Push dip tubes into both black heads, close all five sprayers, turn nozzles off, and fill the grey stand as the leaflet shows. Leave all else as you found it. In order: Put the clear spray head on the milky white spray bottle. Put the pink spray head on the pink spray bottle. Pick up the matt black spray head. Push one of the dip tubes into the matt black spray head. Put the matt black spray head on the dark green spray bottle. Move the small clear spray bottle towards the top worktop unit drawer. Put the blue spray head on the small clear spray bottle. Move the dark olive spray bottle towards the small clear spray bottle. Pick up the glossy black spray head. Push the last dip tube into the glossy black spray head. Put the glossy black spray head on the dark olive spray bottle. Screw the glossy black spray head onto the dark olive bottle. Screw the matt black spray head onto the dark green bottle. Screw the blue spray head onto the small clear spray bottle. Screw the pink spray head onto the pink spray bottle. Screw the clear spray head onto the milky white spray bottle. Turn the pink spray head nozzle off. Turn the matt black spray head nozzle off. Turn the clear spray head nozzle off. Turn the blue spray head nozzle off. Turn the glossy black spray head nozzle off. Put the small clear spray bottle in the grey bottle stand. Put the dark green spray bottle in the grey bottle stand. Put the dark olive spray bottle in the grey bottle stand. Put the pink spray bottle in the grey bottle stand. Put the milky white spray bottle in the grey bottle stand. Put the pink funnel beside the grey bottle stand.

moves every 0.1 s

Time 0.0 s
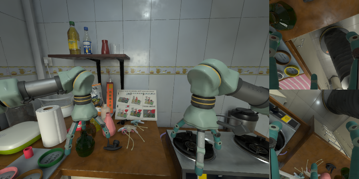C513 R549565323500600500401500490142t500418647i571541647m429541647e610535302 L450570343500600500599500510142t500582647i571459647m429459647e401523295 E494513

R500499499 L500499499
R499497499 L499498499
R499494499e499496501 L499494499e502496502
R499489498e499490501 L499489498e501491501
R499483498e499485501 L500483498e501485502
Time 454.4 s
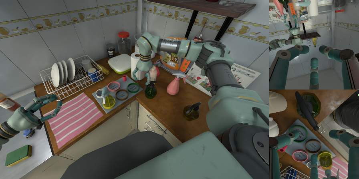C549 R517615376500600500446500416074t500455647i539522646m461522647e577555343 L411593317561500579427538557026t500521646i518489647m482490646e368595200 E478549

R566501516
R547500511
hold
R508499501
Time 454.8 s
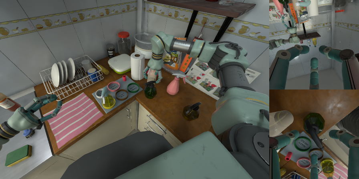C549 R531616380500600500446500416074t500455647i539522646m461522647e588554338 L411593317561500579427538557026t500521646i518489647m482490646e368595200 E478549

hold
R500499499500500500500
hold
R500507499
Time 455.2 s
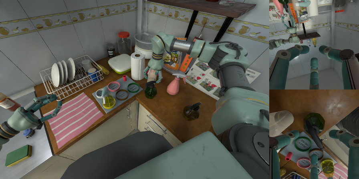C549 R531616380500600500446500416074t500455647i539522646m461522647e588554338 L411593317561500579427538557026t500521646i518489647m482490646e368595200 E478549

R500523499
R500536500
R500541499
R500537499
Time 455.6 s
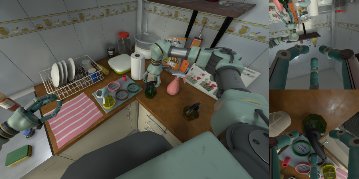C549 R531626381500600500446500416074t500455647i539522646m461522647e587559338 L411593317561500579427538557026t500521646i518489647m482490646e368595200 E478549

R500531499
R500521499
R500511499
hold
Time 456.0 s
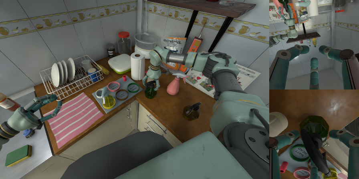C549 R531635380500600500446500416074t500455647i539522646m461522647e587564338 L411593317561500579427538557026t500521646i518489647m482490646e368595200 E478549

hold
R501499499
hold
Rt500504500i496498500m504498500
Rt500505500
Rt500505500i496498500m504497500
Rt500505500i496498500m504497500
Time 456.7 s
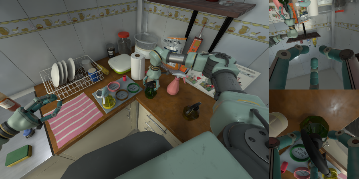C549 R531635381500600500446500416066t500459647i536521646m464521647e587564338 L411593317561500579427538557026t500521646i518489647m482490646e368595200 E478549

Rt500506500i496498500m505497500
Rt500506500i496498500m505498500
Rt500506500i496498500m505498500
Rt500506500i496498500m505497500
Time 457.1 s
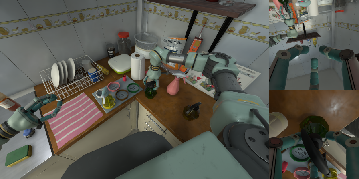C549 R531635381500600500446500416054t500467647i531518646m470518647e587564338 L411593317561500579427538557026t500521646i518489647m482490646e368595200 E478549

Rt500506500i496498500m505497500
Rt500506500i496498500m505497500
Rt500506500i496497500m505497500
Rt500506500i496497500m505497500
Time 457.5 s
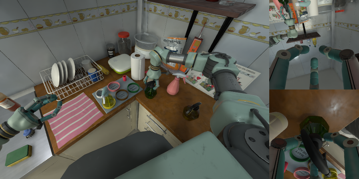C549 R531635381500600500446500416042t500473647i527516646m475515647e587564338 L411593317561500579427538557026t500521646i518489647m482490646e368595200 E478549

Rt500501500i496497500m505497500
Ri496498500m501500499
Rt500499499i496498500m500500499
Ri496498500
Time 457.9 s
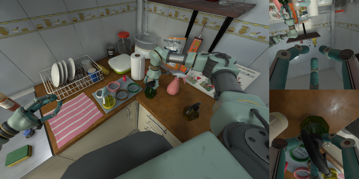C549 R531635381500600500446500416037t500474647i523513647m477513647e587564338 L411593317561500579427538557026t500521646i518489647m482490646e368595200 E478549

Rt500506498i496498498m505497498
Rt500511496i490495495m512493495
Rt500513495i488493494m515491494
Rt500513495i486492493m516490493
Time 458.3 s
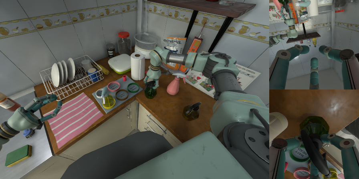C549 R531635381500600500446500416033t500476646i521512646m479513646e587564338 L411593317561500579427538557026t500521646i518489647m482490646e368595200 E478549

hold
hold
hold
hold
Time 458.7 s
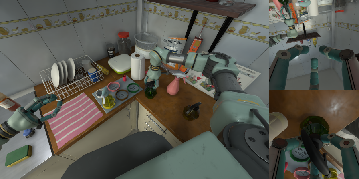C549 R531635381500600500446500416033t500476646i521512646m479513646e587564338 L411593317561500579427538557026t500521646i518489647m482490646e368595200 E478549

R500497498
R499497498
hold
hold
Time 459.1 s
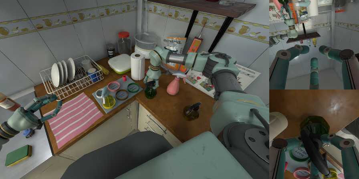C549 R531635380500600500446500416033t500476646i521512646m479513646e587564338 L411593317561500579427538557026t500521646i518489647m482490646e368595200 E478549

hold
hold
hold
hold
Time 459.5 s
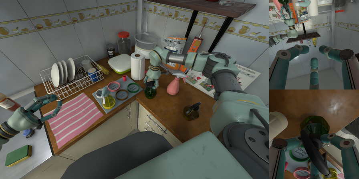C549 R531635380500600500446500416033t500476646i521512646m479513646e586564338 L411593317561500579427538557026t500521646i518489647m482490646e368595200 E478549

hold
R501486499
R501473499
R502462497
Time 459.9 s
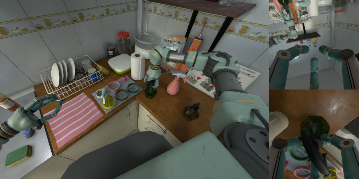C549 R531633380500600500446500416033t500476646i521512646m479513646e587563338 L411593317561500579427538557026t500521646i518489647m482490646e368595200 E478549

R504456494t500513495i486491494m516488492
R509451489t500515494i484490492m518487490
R514445484t500517493i482489491m520486489
R517442480t500518492i481488490m521486488
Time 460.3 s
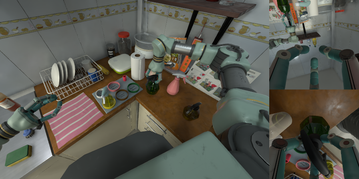C549 R533616378500600500446500416032t500476646i521512646m479512646e591555336 L411593317561500579427538557026t500521646i518489647m482490646e368595200 E478549

R518441478
R519441477
R518445478
R513460484
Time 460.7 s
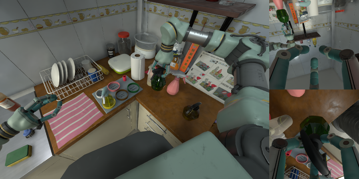C549 R539600372500600500446500416032t500476646i520511646m479512646e598545332 L411593317561500579427538557026t500521646i518489647m482490646e368595200 E478549

hold
hold
hold
hold
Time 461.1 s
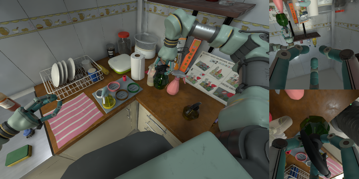C549 R541593369500600500446500416032t500476646i520511646m479512646e600543331 L411593317561500579427538557026t500521646i518489647m482490646e368595200 E478549

hold
hold
hold
B501501500
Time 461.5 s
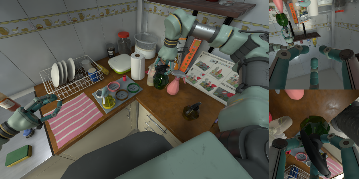C549 R541593369500600500446500416032t500476646i520511646m479512646e600543331 L411593317561500579427538557026t500521646i518489647m482490646e368595200 E478549

Rt500517493m521485488 B502503500
B504504500
B505505500
B505506500
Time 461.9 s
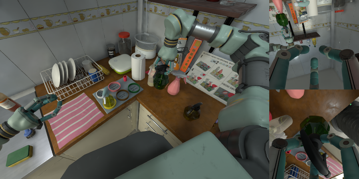C549 R541593369500600500446500416032t500476646i520511646m479512646e599543331 L411593317561500579427538557026t500521646i518489647m482490646e367595201 E478549

B505506500
R500497497 B506507500
B507508500
B507508500
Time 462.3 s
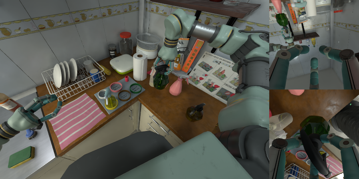C549 R541593369500600500446500416032t500476646i520511646m479512646e599543331 L411593317561500579427538557026t500521646i518489647m482490646e368595200 E478549

B507507500
B506508500
B506508500
B506507500
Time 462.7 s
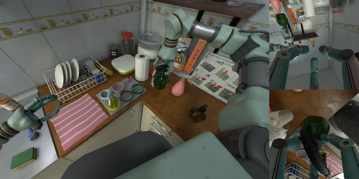C549 R541593369500600500446500416032t500476646i520511646m479512646e599543331 L411593317561500579427538557026t500521646i518489647m482490646e368595200 E478549

B506506500
B506506500
Ri482489491m520484488 B505506500
B504505500
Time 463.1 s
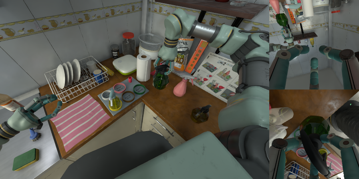C549 R541593369500600500446500416032t500476647i520511646m479512646e600543331 L411593317561500579427538557026t500521646i518489647m482490646e368595200 E478549

B503503500
B502502500
hold
hold
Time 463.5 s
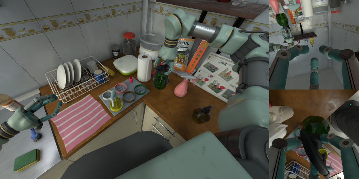C549 R541592369500600500446500416032t500475647i520511646m479511646e600543331 L411593317561500579427538557026t500521646i518489647m482490646e368595200 E478549

B501501500
B502502500
B503504500
B504505500
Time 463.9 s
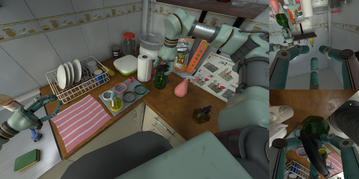C549 R541593369500600500446500416032t500475647i520511646m479511646e599543331 L411593317561500579427538557026t500521646i518489647m482490646e368595200 E478549

B505505500
B505506500
B506507500
B506507500
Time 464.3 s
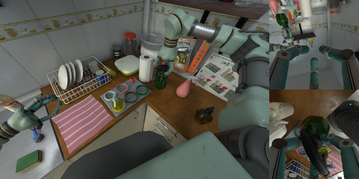C549 R541593369500600500446500416032t500475647i520511646m479511646e600543331 L411593317561500579427538557026t500521646i518489647m482490646e368595200 E478549

B506507500
B507508500
B507508500
B507508500
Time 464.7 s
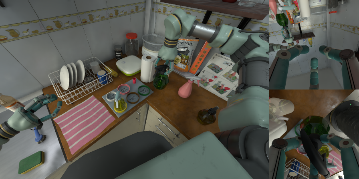C549 R541592369500600500446500416032t500475647i520511646m479511646e600543331 L411593317561500579427538557026t500521646i518489647m482490646e368595200 E478549

B507507500
B506507500
B506507500
B505506500
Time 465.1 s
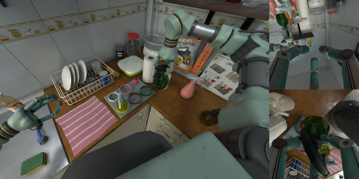C549 R541593369500600500446500416032t500475647i520511646m479511646e599543331 L411593317561500579427538557026t500521646i518489647m482490646e368595200 E478549

Ri484489491m521485487 B504505500
B503504501
B503503500
B502502500
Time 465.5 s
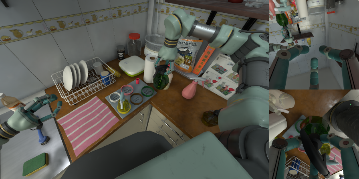C549 R541592369500600500446500416032t500475647i520511646m479511646e600543331 L411593317561500579427538557026t500521646i518489647m482490646e368595200 E478549

hold
hold
hold
hold
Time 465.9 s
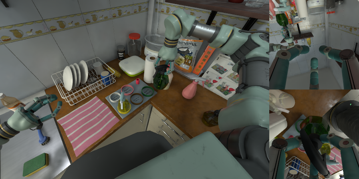C549 R541592369500600500446500416032t500475647i520511646m479511646e600543331 L411593317561500579427538557026t500521646i518489647m482490646e368595200 E478549

hold
hold
R494509506500488500500
R489520513500477500500
